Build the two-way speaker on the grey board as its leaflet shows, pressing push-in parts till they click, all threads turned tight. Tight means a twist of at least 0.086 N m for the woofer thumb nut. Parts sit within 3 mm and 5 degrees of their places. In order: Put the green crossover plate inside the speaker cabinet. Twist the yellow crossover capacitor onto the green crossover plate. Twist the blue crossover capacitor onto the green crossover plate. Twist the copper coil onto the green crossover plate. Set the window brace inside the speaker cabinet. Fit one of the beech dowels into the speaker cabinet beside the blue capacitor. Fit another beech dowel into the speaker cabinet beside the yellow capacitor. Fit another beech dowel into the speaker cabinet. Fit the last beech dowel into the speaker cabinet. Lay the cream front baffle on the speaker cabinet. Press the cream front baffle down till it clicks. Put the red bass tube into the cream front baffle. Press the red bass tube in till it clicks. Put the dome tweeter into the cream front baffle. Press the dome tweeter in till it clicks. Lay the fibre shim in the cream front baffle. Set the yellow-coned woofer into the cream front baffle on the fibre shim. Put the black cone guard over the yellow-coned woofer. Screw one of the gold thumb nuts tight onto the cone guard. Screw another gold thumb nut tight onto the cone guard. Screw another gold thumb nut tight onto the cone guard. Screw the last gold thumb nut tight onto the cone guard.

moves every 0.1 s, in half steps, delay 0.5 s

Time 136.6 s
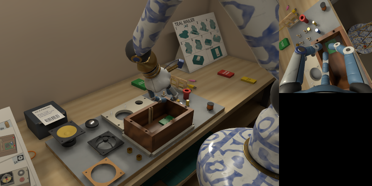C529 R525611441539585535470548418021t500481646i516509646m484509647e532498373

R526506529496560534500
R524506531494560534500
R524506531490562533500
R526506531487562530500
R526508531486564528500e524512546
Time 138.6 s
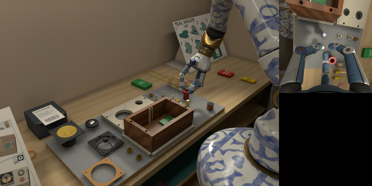C529 R549621471462591483465503594021t500481646i516509646m484509647e560511421

hold
R500510500
R500520500
R500524500
R502526500
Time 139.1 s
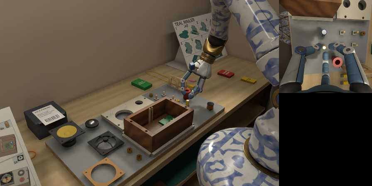C529 R550627472460589481473509596021t500481646i516509646m484509647e560517425

R502522501
R500514502502500501500
R500506500
R500502498
hold
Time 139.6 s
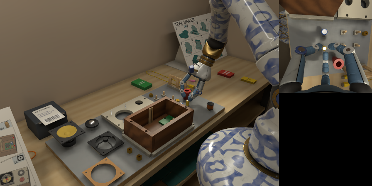C529 R550631472460589481473508596021t500481646i516509646m484509647e560520427

Rt500502501i498499501m503498500
Rt500504501i496498501m505497500
Rt500505500i496498500
Rt500506500i495497500m505497500
Rt500506500i494497500m505497500
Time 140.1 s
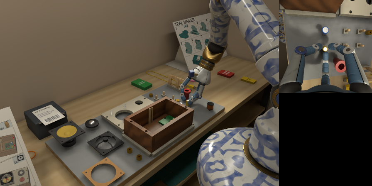C529 R550634472459589482473507596021t500481646i516509646m484509647e560521428

Rt500503499i496497498m504497498
Rt500506496i491495494m508495494
Rt500507495i490494493m509494493
Ri491495495m508495495
Ri492495496m508496496
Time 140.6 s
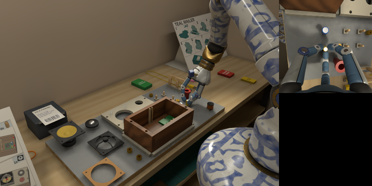C529 R550634472459589482473507596012t500486648i512507648m489507648e560521428

Ri493495496
hold
hold
R500492500
R500478500
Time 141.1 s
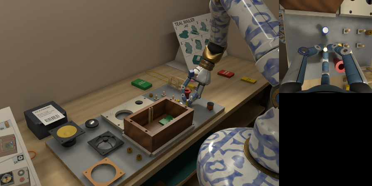C529 R550634472459589482473507596010t500486647i511507647m489506646e560521428

R500450500
R498424499502496500500
R494418491512478497500
R487428482521458495500
R484452475527444493500
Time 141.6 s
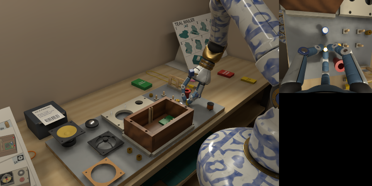C529 R550633472459589482473507596010t500487646i511507647m489506646e560520428

R483474473529438493500
R481486474527436491500e483470457
R481492474526434489500
R481496474524434488500
R483498473521434487500
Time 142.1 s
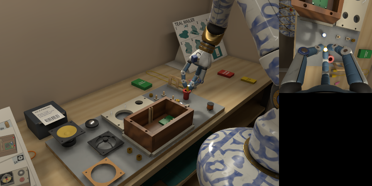C529 R548614469467593485448495585010t500487646i511507647m489506646e559505415

R481498472519432487500
R481498472517432486500
R483498473515434484500
R483498473512434483500
R481498474508432482500
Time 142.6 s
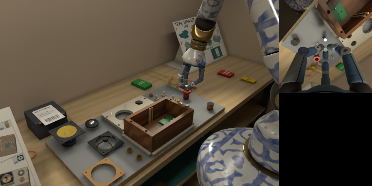C529 R544612462484598493407487535010t500487646i511507647m489506646e556498404

R481498472507432480500
R481498474505434480500
R481498472503434479500e477498473
R481498472501434477500e475500473
R481498474498432476500t500506497i493494495
